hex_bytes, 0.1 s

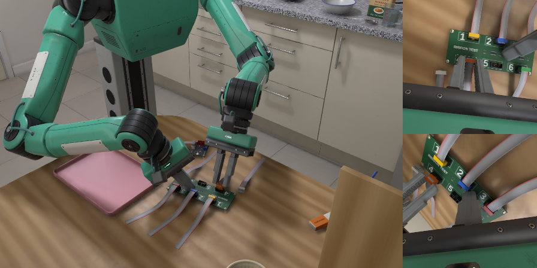R -41 633 720, 48 86 15, -81 50 -29, 0. L 37 618 719, -24 85 -46, -88 0 47, 16. Camera 1502, -1 56 83, 100 2 0

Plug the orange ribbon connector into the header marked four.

800801800800800800FF97F2802817800800800FFF
